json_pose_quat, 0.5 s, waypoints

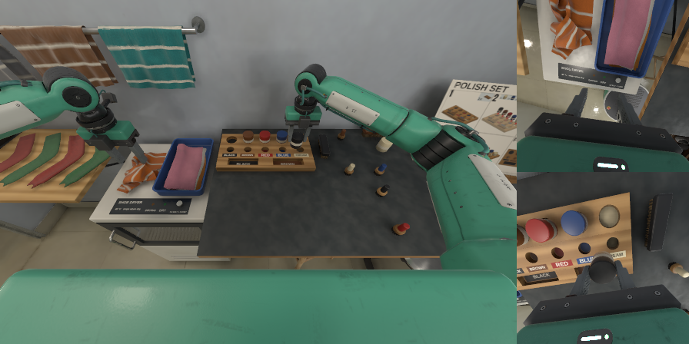R 632 -145 957, -1 0 -100, 0 -100 0, 45. L 477 382 1009, 0 0 -100, 0 -100 0, 58. Base. Head 0 52. Camera 131 1 1392, 61 0 -79, 0 -100 0
{"right": {"position": [0.632, -0.145, 0.957], "rotation": [0.000, 1.000, 0.002, -0.004], "gripper": 0.045}, "left": {"position": [0.477, 0.382, 1.009], "rotation": [0.002, -1.000, -0.001, 0.001], "gripper": 0.058}, "base": [0.000, 0.000, 0.000], "head": [0.002, 0.906]}

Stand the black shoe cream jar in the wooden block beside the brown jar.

{"right": {"position": [0.648, 0.042, 0.945], "rotation": [-0.002, 1.000, 0.002, -0.003], "gripper": 0.040}}
